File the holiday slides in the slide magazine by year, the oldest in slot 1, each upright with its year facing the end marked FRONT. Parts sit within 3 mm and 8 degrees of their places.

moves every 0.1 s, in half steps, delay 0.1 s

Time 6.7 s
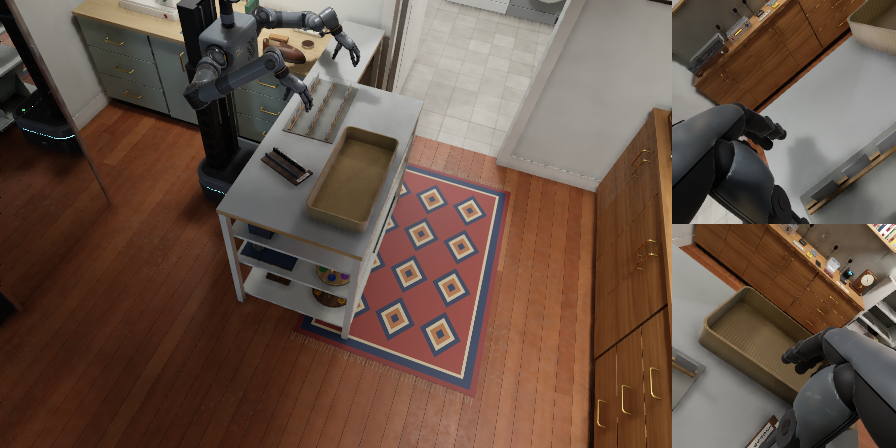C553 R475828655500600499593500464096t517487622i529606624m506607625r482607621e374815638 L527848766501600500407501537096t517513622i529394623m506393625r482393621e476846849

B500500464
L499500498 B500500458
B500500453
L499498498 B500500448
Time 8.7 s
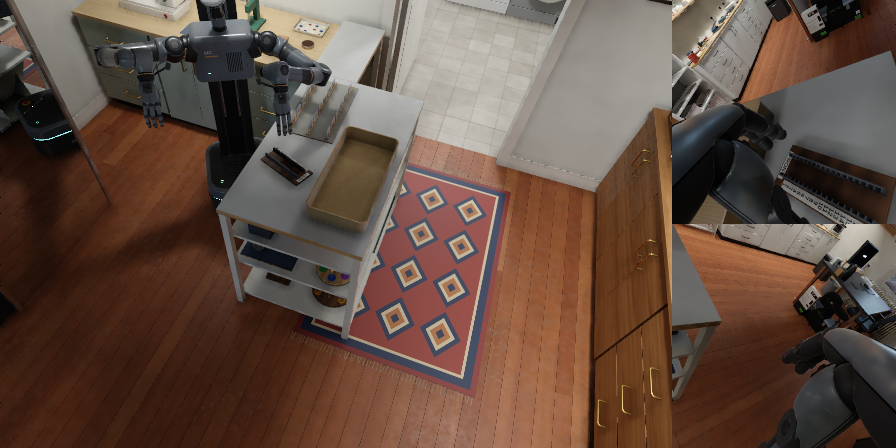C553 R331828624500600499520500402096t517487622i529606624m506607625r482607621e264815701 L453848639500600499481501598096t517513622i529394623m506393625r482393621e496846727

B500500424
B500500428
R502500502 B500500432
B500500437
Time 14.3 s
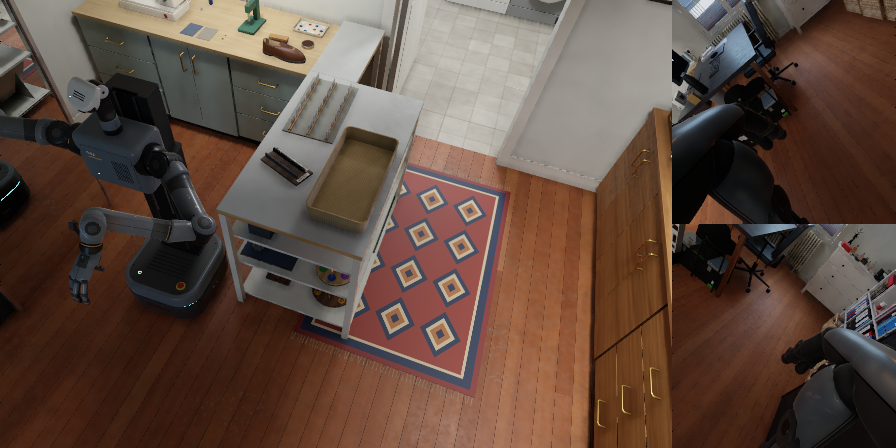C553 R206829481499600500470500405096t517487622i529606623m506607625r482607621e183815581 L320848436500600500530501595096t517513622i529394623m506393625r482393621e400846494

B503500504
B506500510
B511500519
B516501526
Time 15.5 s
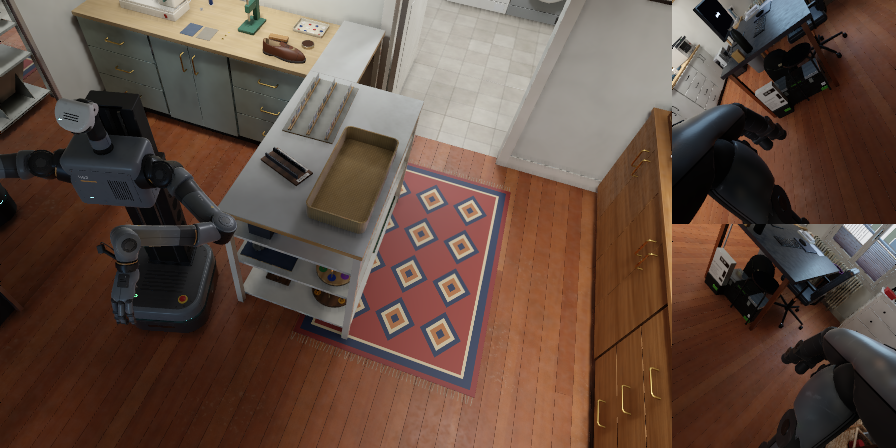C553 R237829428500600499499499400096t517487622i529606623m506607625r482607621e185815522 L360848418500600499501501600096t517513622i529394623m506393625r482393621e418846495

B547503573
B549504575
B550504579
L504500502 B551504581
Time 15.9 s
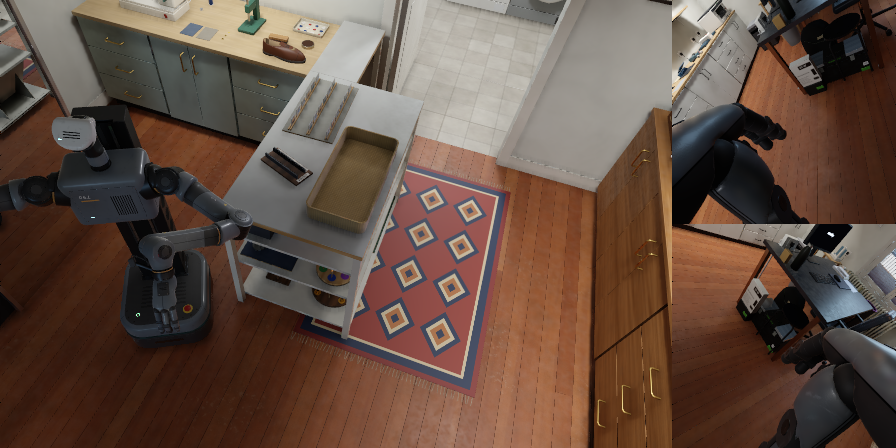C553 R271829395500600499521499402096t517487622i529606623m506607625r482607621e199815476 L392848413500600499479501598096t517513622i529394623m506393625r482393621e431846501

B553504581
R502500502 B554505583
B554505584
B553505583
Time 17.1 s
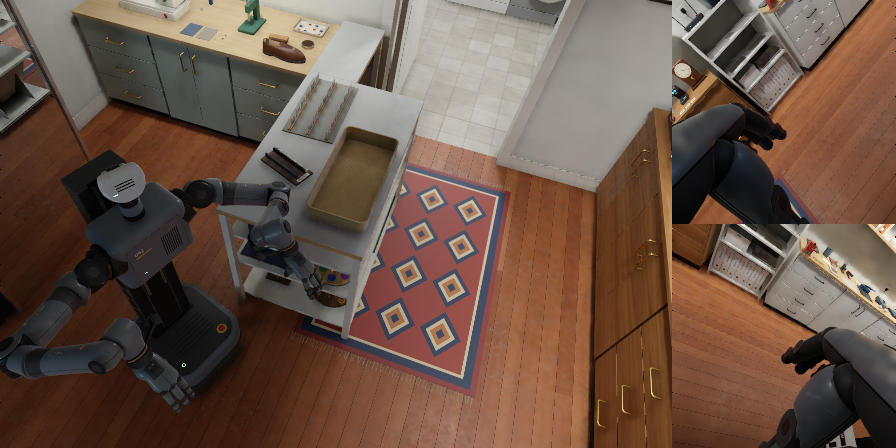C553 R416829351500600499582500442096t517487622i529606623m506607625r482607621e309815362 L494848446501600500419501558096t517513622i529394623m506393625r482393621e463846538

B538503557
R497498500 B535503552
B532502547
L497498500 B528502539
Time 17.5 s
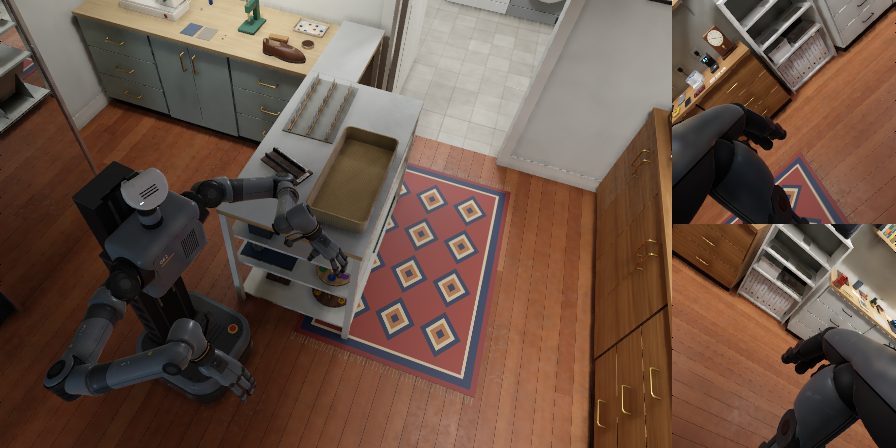C553 R454829358500600499591500458096t517487622i529606623m506607625r482607621e348815348 L513848465501600500409501542096t517513622i529394623m506393625r482393621e466846550

R497498500 B524502533
B520501527
B516501520
B511501515
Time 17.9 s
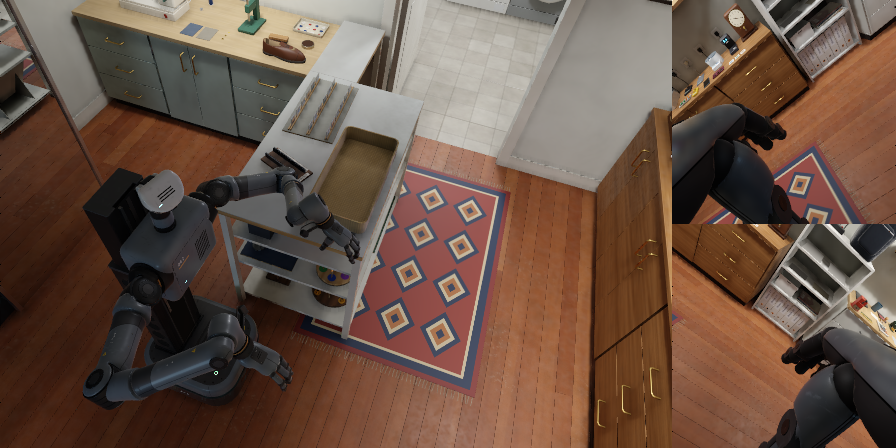C553 R476829364500600499595500468096t517487622i529606623m506607625r482607621e374815343 L523848477501600500405501532096t517513622i529394623m506393625r482393621e468846558

R494500499 L498500497 B507501510
B503501505
L497498499 B503501502
B508501502
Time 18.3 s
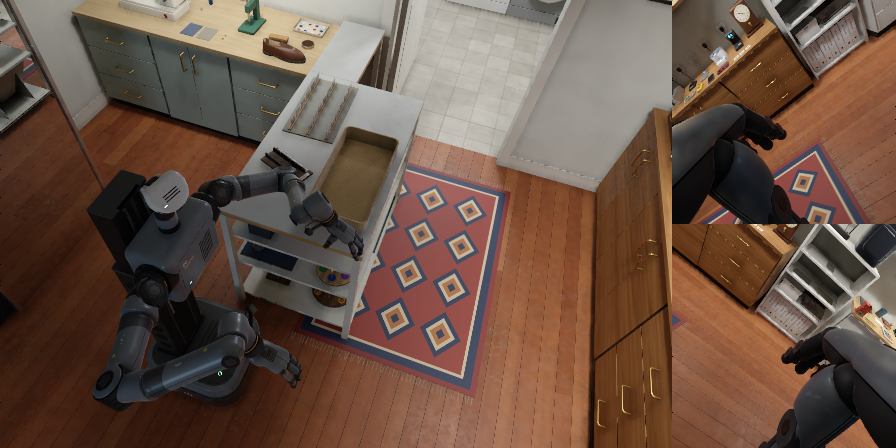C553 R480829366500600499595500470096t517487622i529606623m506607625r482607621e380815343 L525848479501600500405501530096t517513622i529394623m506393625r482393621e469847559

B516501502
B523501499
B529501494
B535500490
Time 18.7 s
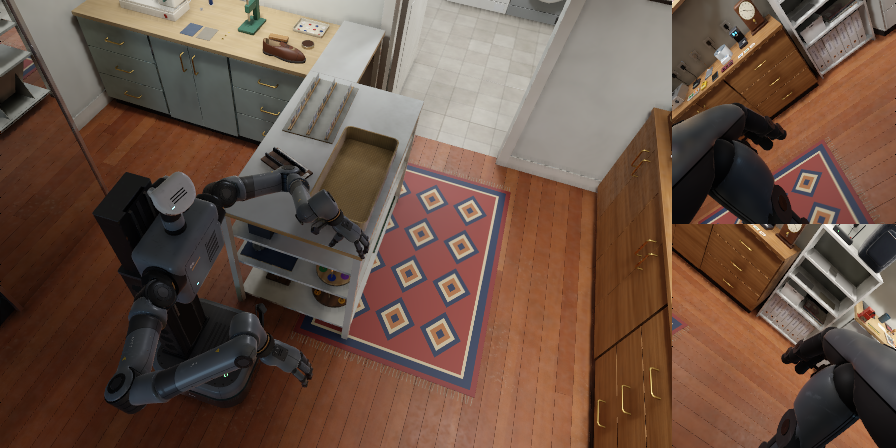C553 R490828366500600499596499472096t517487622i529606623m506607625r482607621e389815341 L532848481501600500404501528096t517513622i529394623m506393625r482393621e473846559

B542500489
B547499489
B552499490
B557498491
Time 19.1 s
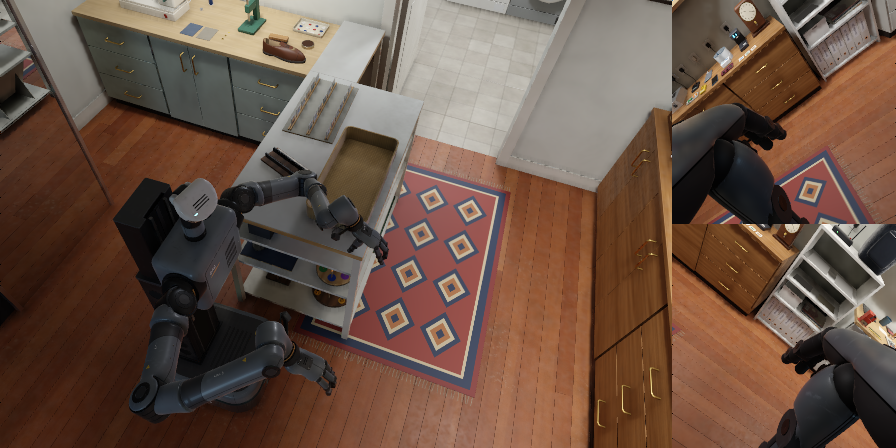C553 R507828360501600499596499472096t517487622i529606623m506607625r482607621e405815336 L550848475501600500404501529096t517513622i529394623m506393625r482393621e489846554

B562498493
B565498495
B568498497
B570498498
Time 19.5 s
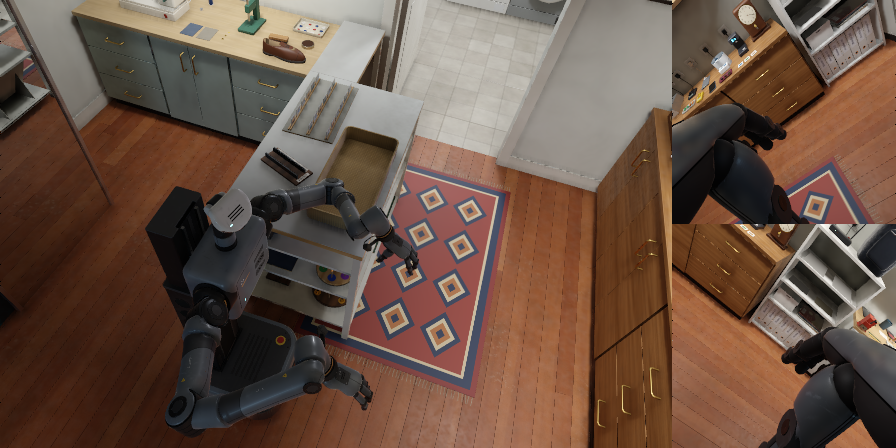C553 R532828351500600499596499471096t517487622i529606623m506607625r482607621e429815328 L576848465501600500404501529096t517513622i529394623m506393625r482393621e515846546

B571498499
B572498500
B574498501
B574499503
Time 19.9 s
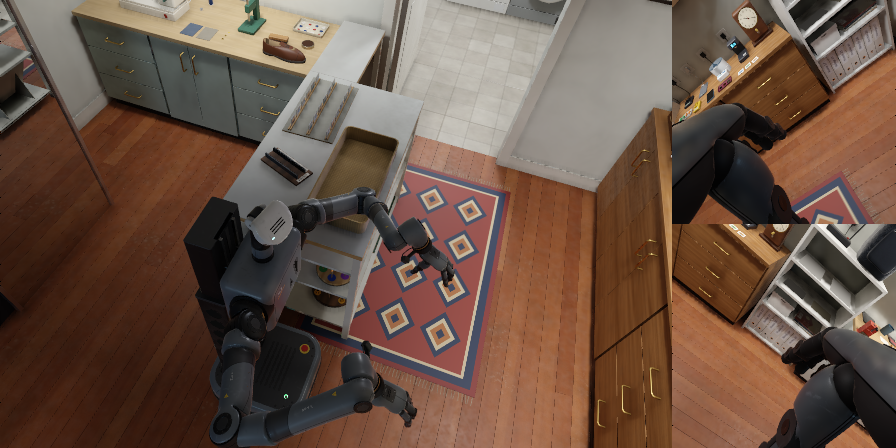C553 R560828341500600499595499470096t517487622i529606623m506607625r482607621e457815319 L606848455501600500405501530096t517513622i529394623m506393625r482393621e545846536

B572499504
B570499504
B569499502
B566499503
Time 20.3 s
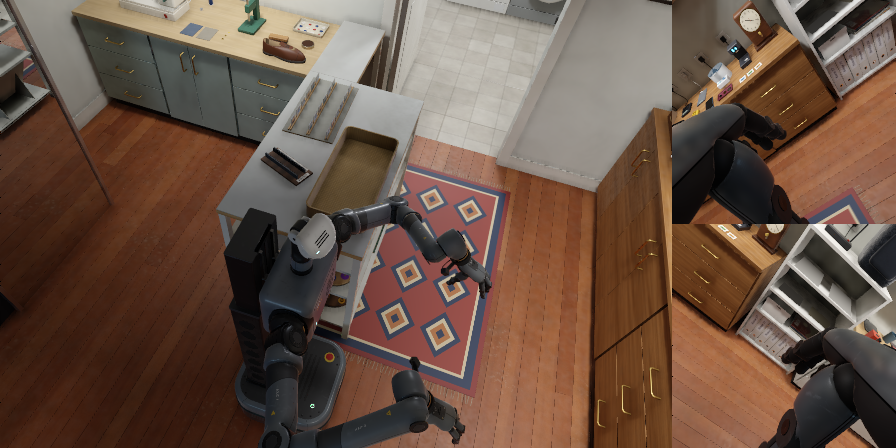C553 R591829332500600499595500470096t517487622i529606623m506607625r482607621e487815310 L635848446501600500405501530096t517513622i529394623m506393625r482393621e575846527

B562499503
B558499503
B554500503
B549500503
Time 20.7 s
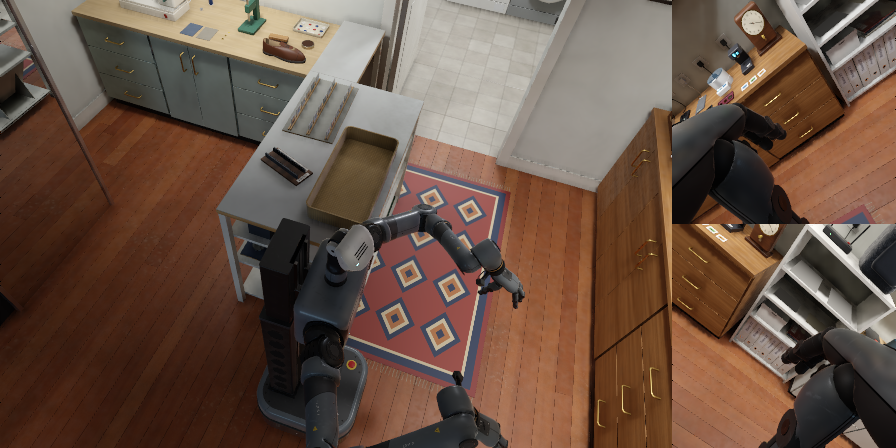C553 R616829324500600499595500470096t517487622i529606623m506607625r482607621e513815302 L661848438500600500405501530096t517513622i529394623m506393625r482393621e601846518

B543500502
B537500501
B531500501
B525500501
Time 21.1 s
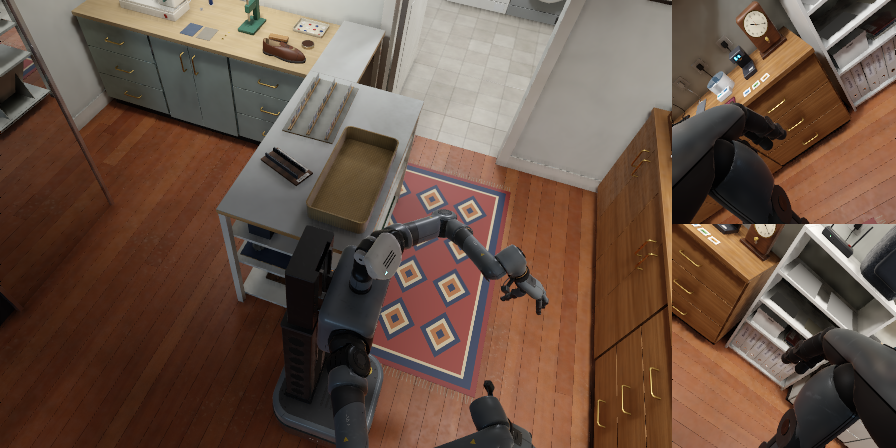C553 R634829319500600499596500471096t517487622i529606623m506607625r482607621e532815296 L678848433500600500404500530096t517513622i529394623m506393625r482393621e619846513

B518500500
B511500500
B505500500
B504500503
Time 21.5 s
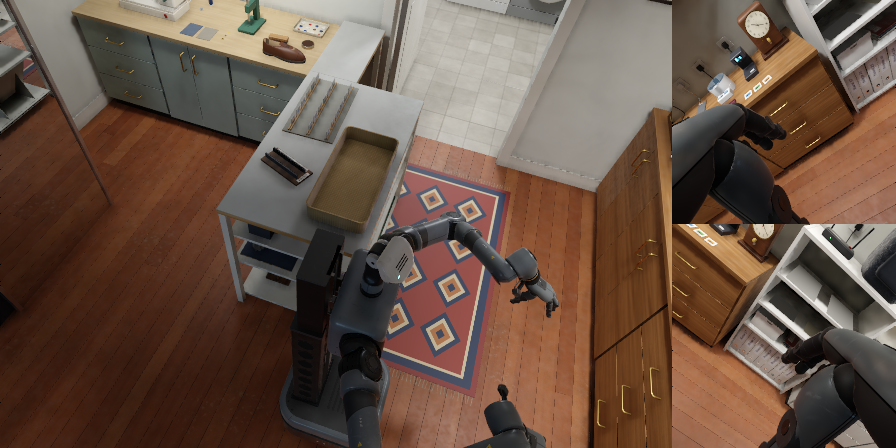C553 R641829318500600499596500471096t517487622i529606623m506607625r482607621e541815294 L685848432500600500404500529096t517513622i529394623m506393625r482393621e627846511

B507500508
B514500516
B520500524
R507502501 L505504502 B526500533
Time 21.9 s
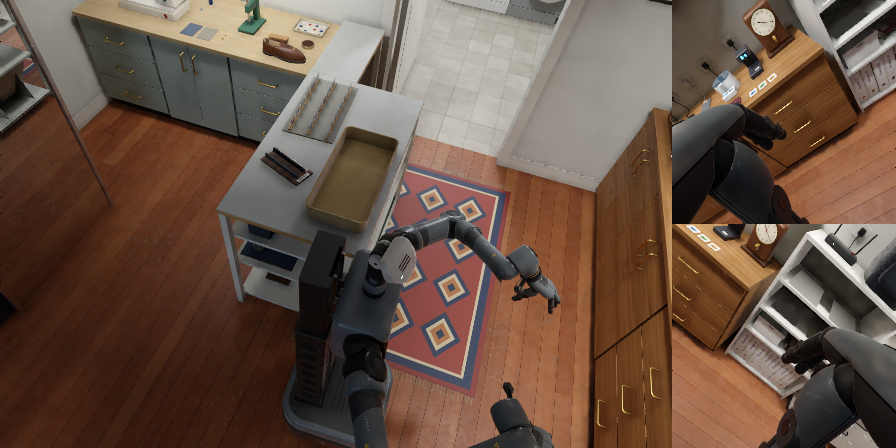C553 R647828320501600499597499474096t517487622i529606623m506607625r482607621e547815293 L687848435501600500404501526096t517513622i529394623m506393625r482393621e628846512

R505502502 B531501541
L500500504 B537501548
R503500503 L502500504 B542502554
B547503559
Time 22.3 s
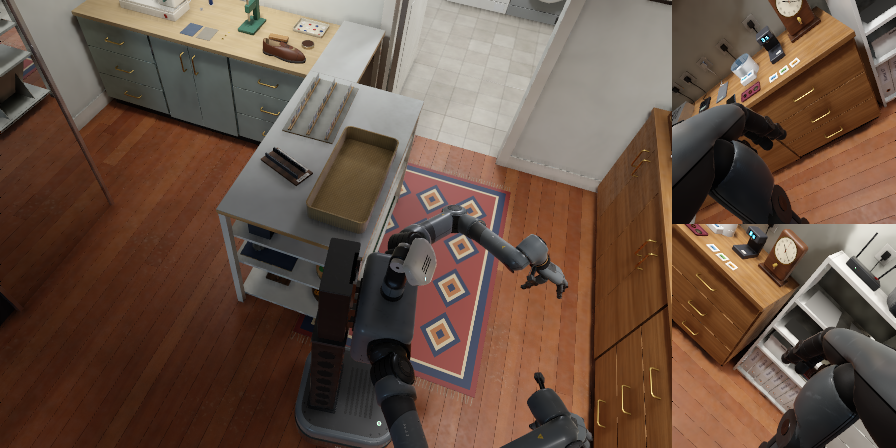C553 R672828330501600500599499485096t517487622i529606623m506607625r482607621e574815292 L699848450501600500401501515096t517513622i529394623m506393625r482393621e630846519

B551503565
B554504568
B558504572
L499500504 B561505576
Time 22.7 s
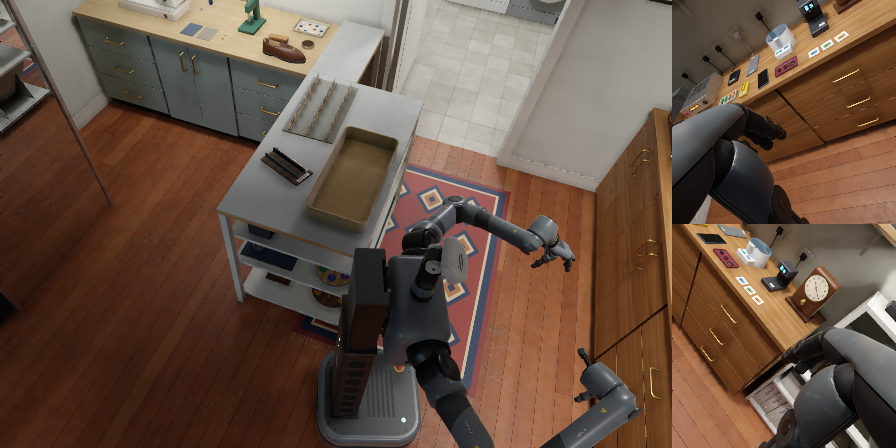C553 R710829354501600500600499505096t517487622i529606623m506607625r482607621e618815297 L713848477501600500400501496096t517513622i529394623m506393625r482393621e633846530

R501500504 B564505578
B567506581
B569506582
B570507584
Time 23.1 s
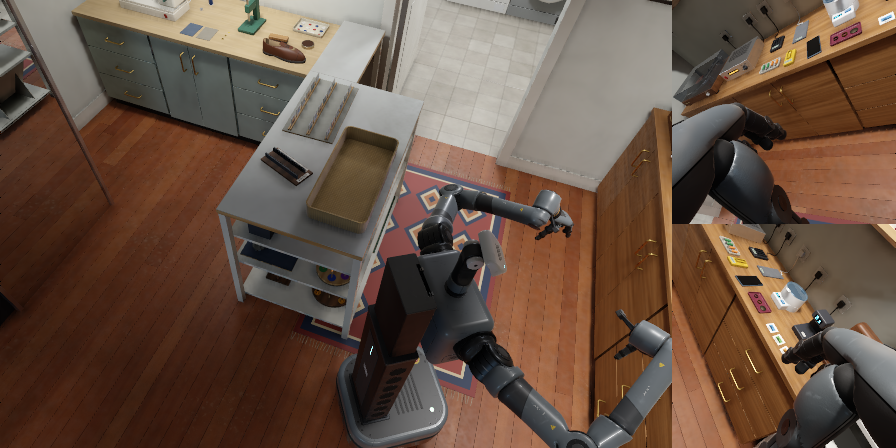C553 R749828390501600501596499528096t517487622i529606623m506607625r482607621e673815315 L722846510501600501404501472096t517513622i529394623m506393625r482393621e632847546

B570506583
B571507583
B571507582
B570507579
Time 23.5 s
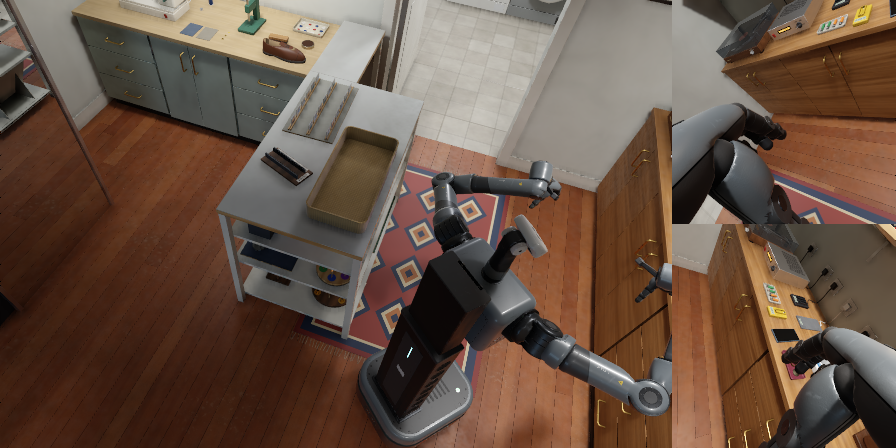C553 R780828446501600500585499552096t517487622i529606623m506607625r482607621e728816352 L723848555501600500415501448096t517513622i529394623m506393625r482393621e624847562

B568506574
B566506577
B564507577
B561506572
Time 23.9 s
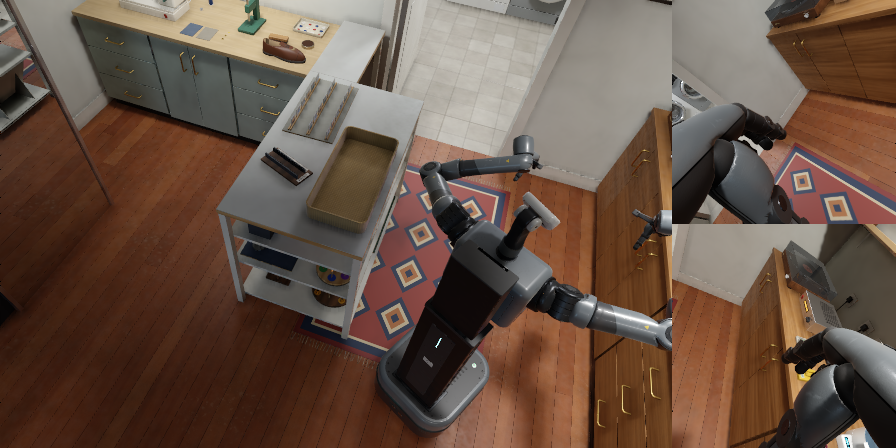C553 R793826500502600500570499571096t517487622i529606623m506607625r482607621e769816397 L712847592501600500430501429096t517513622i529394623m506393625r482393621e620847575

B558505564
B554504558
L490500502 B551504558
B546504552
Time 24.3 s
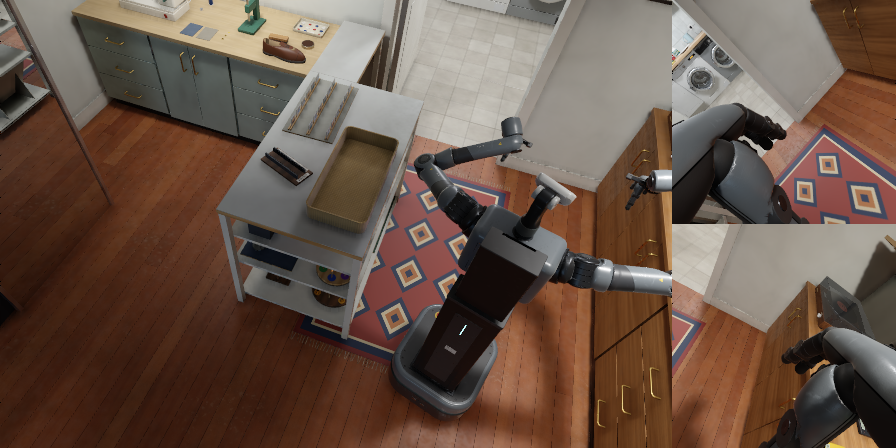C553 R799828547500600500554499584096t517487622i529606623m506607625r482607621e794817443 L700847620500600501446501416096t517513622i529394623m506393625r482393621e612847586

B541503544
R506502497 B536503535
L502498496 B531502528
B525501521
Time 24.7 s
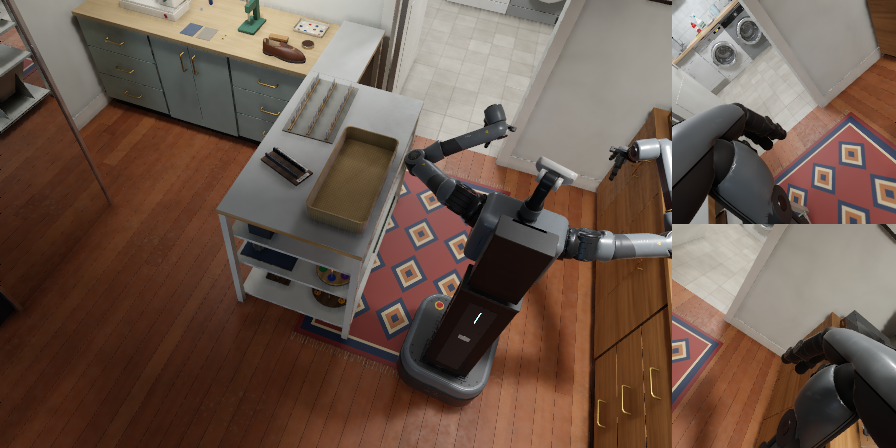C553 R794829583500600500540500592096t517487622i529606623m506607625r482607621e806817481 L686848640500600501460500408096t517513622i529394623m506393625r482393621e603847592

B521501512
R497496485 L496498488 B515501508
L499492484 B508501505
hold
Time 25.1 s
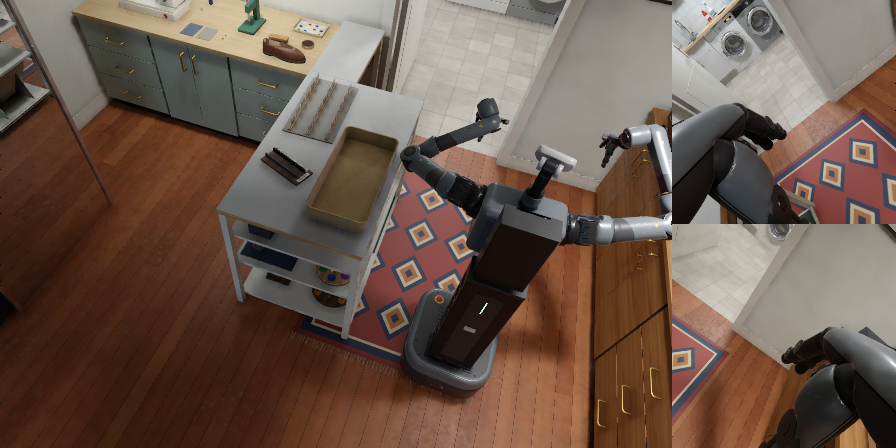C553 R792828597501600500535500594096t517487622i529606623m506607625r482607621e810815496 L681848648500600500465501406096t517513622i529394623m506393625r482393621e598847595

hold
hold
hold
hold
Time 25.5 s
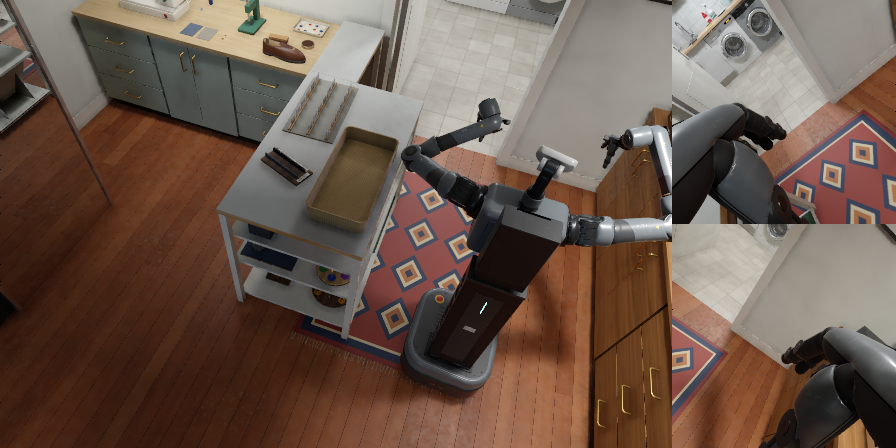C553 R793828596501600500535500594096t517487622i529606623m506607625r482607621e810815495 L682848648500600501464501407096t517513622i529394623m506393625r482393621e599847596

hold
hold
hold
hold
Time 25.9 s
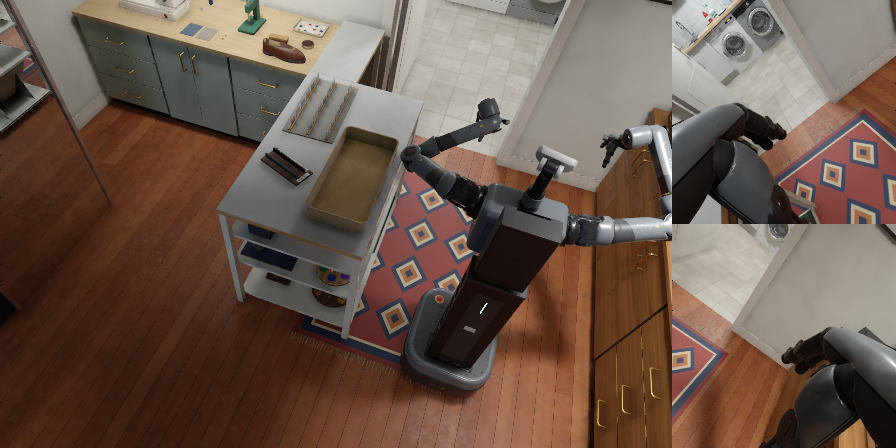C553 R792828597501600500535500594096t517487622i529606623m506607625r482607621e810815496 L681848648500600501465501406096t517513622i529394623m506393625r482393621e598847595

hold
B501500500
B506500500
B516500499
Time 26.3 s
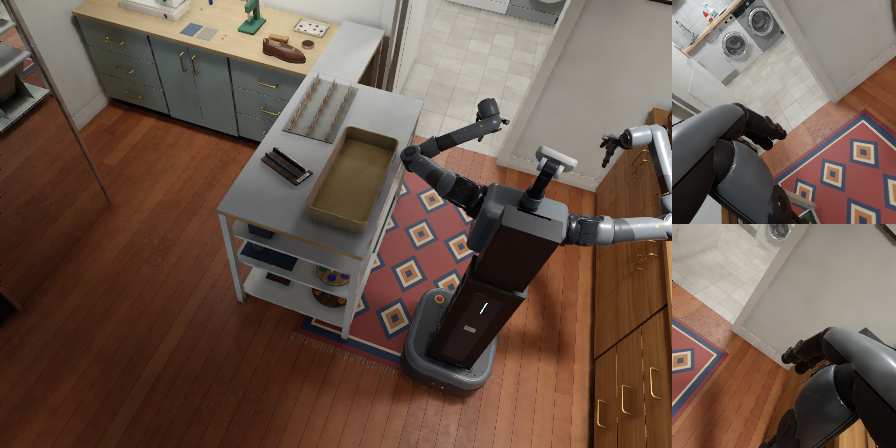C553 R792828597501600500535499594096t517487622i529606623m506607625r482607621e810815496 L681848648500600501465501406096t517513622i529394623m506393625r482393621e598847595

B527500497
B537499492
B545499489
B553499490
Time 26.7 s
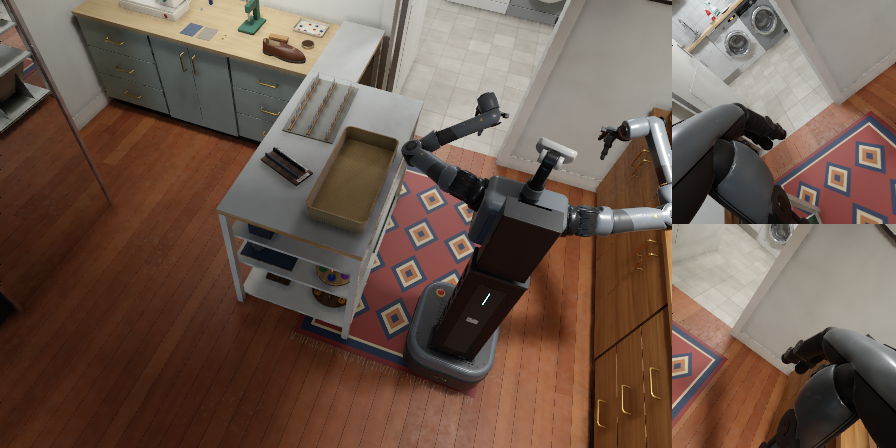C553 R795828610501600500534499594096t517487622i529606623m506607625r482607621e814815508 L683848660500600501466501406096t517513622i529394623m506393625r482393621e600847604

B560498492
B564498492
B566498494
B568498496
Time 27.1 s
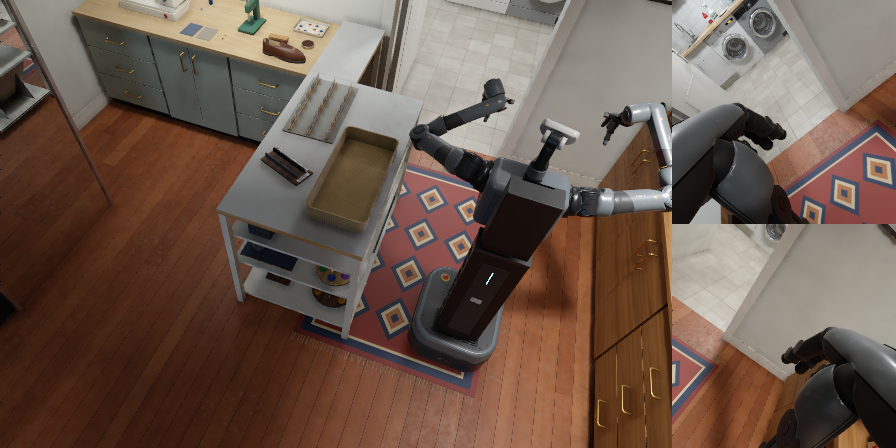C553 R806828634501600500535499594096t517487622i529606623m506607625r482607621e822815529 L694848685500600501465501406096t517513622i529394623m506393625r482393621e610847629

B568498497
B565498498
B560498500
B554498501
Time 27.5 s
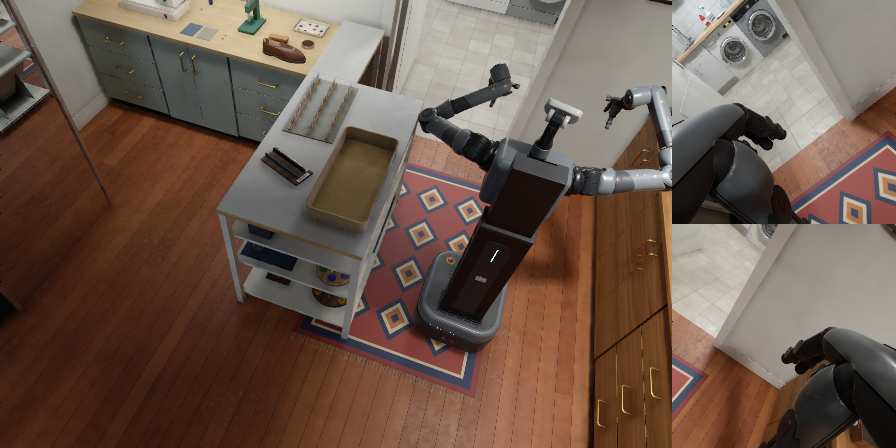C553 R817828659501600500536500593096t517487622i529606623m506607625r482607621e832815555 L706848712500600500464501407096t517513622i529394623m506393625r482393621e622847657

B547498502
B539499503
B529499503
B519499503
